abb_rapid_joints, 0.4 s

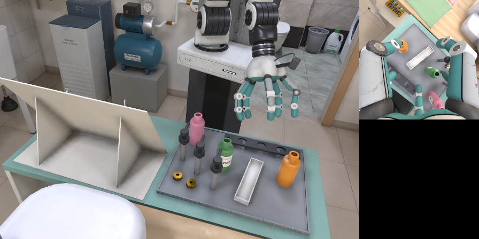R joints -40 3 125 0 18 126, 474 352 207, 43 36 -82, 15 -93 -33, 122, tips 0 -69 146, 65 -21 147, 41 56 147, -40 56 147, -65 -21 147. Torso joints 693. Base. Camera 1134 447 634, -71 -38 -60, -50 86 5
MoveAbsJ [-40.3,2.8,124.8,-0.2,17.9,126.2], vmax, fine, tool0;
g_MoveTo 121.8;
Set_thumb [0.0,-68.7,146.5];
Set_index [65.4,-21.1,146.8];
Set_middle [40.7,56.0,146.6];
Set_ring [-40.5,55.5,146.7];
Set_little [-65.4,-21.1,146.8];
Set_torso [693.2];
Set_base [0.0,0.0,0.0];

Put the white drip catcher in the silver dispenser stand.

MoveAbsJ [-38.8,16.3,114.1,1.7,22.7,123.3], vmax, fine, tool0;
g_MoveTo 136.4;
Set_thumb [0.0,-76.6,146.5];
Set_index [72.5,-23.5,146.8];
Set_middle [44.7,62.1,146.6];
Set_ring [-44.6,61.7,146.7];
Set_little [-72.5,-23.5,146.8];
